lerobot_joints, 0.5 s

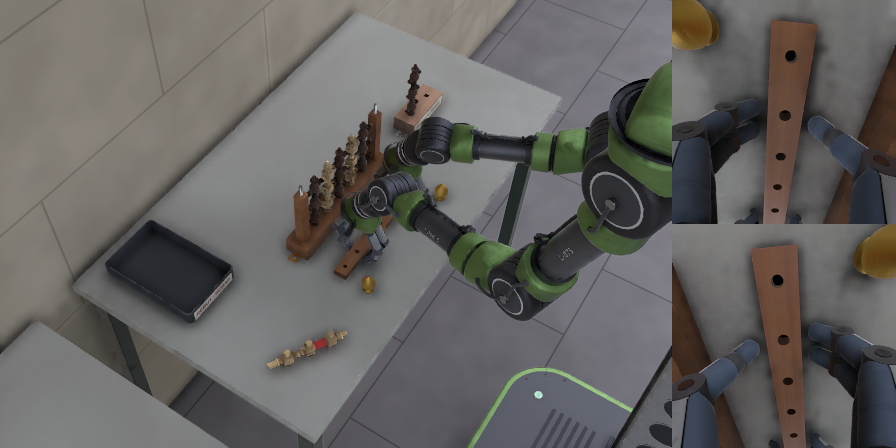R joints -18 13 69 -16 -44 -156, 585 -84 17, 0 0 -100, -100 -1 0, 45, tips 0 -32 146, 12 30 147, -12 30 146. L joints -18 12 70 -16 -45 -154, 583 84 18, 0 0 -100, 100 1 0, 44, tips 0 31 146, 12 -30 147, -12 -30 146. Torso joints 742. Base. Camera 9 1022 1481, 35 -52 -78, -83 -56 0
{"right_j1.pos": -17.5, "right_j2.pos": 12.8, "right_j3.pos": 69.2, "right_j4.pos": -15.6, "right_j5.pos": -44.3, "right_j6.pos": -155.6, "right_grip.pos": 35, "right_thumb_x.pos": 0.0, "right_thumb_y.pos": -31.7, "right_thumb_z.pos": 145.7, "right_index_x.pos": 11.5, "right_index_y.pos": 30.2, "right_index_z.pos": 146.7, "right_middle_x.pos": -11.5, "right_middle_y.pos": 29.8, "right_middle_z.pos": 146.4, "left_j1.pos": -17.6, "left_j2.pos": 12.4, "left_j3.pos": 69.9, "left_j4.pos": -16.2, "left_j5.pos": -44.9, "left_j6.pos": -154.2, "left_grip.pos": 35, "left_thumb_x.pos": 0.0, "left_thumb_y.pos": 31.0, "left_thumb_z.pos": 145.5, "left_index_x.pos": 11.5, "left_index_y.pos": -29.8, "left_index_z.pos": 146.9, "left_middle_x.pos": -11.5, "left_middle_y.pos": -29.6, "left_middle_z.pos": 146.5, "t1.pos": 742.1, "forward.pos": 0.0, "left.pos": 0.0, "turn_left.pos": 0.0}

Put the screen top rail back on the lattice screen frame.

{"right_j1.pos": -17.5, "right_j2.pos": 12.8, "right_j3.pos": 69.2, "right_j4.pos": -15.6, "right_j5.pos": -44.3, "right_j6.pos": -155.6, "right_grip.pos": 8, "right_thumb_x.pos": 0.0, "right_thumb_y.pos": -3.1, "right_thumb_z.pos": 137.8, "right_index_x.pos": 11.5, "right_index_y.pos": 6.4, "right_index_z.pos": 141.9, "right_middle_x.pos": -11.5, "right_middle_y.pos": 7.3, "right_middle_z.pos": 141.6, "left_j1.pos": -17.6, "left_j2.pos": 12.4, "left_j3.pos": 69.8, "left_j4.pos": -16.2, "left_j5.pos": -44.8, "left_j6.pos": -154.2, "left_grip.pos": 22, "left_thumb_x.pos": 0.0, "left_thumb_y.pos": 22.2, "left_thumb_z.pos": 145.4, "left_index_x.pos": 11.5, "left_index_y.pos": -21.0, "left_index_z.pos": 146.8, "left_middle_x.pos": -11.5, "left_middle_y.pos": -20.2, "left_middle_z.pos": 146.4, "t1.pos": 742.1, "forward.pos": 0.1, "left.pos": -0.2, "turn_left.pos": 0.0}
